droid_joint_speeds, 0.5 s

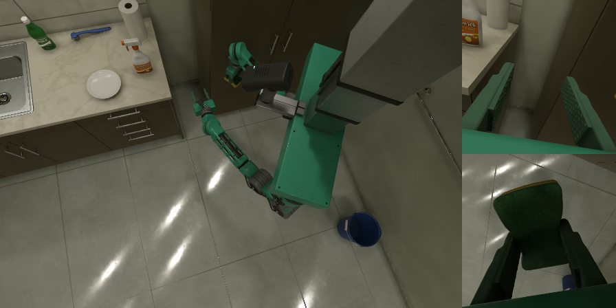R joints 19 -33 78 71 113 156 115, 386 -370 118, 0 0 -100, -37 -93 0, 46. L joints -31 -21 67 46 70 -28 123, 542 -194 160, 60 -79 -15, -80 -60 0, 60. Torso joints 383. Base. Camera 250 453 1392, 1 -28 -96, -95 -31 9

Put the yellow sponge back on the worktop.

[0.00, 0.02, 0.00, -0.01, 0.00, 0.00, 0.00, 0.58, 0.00, 0.02, -0.01, -0.01, 0.00, 0.00, 0.00, 0.43, 0.000, 0.058, 0.072, 0.167]
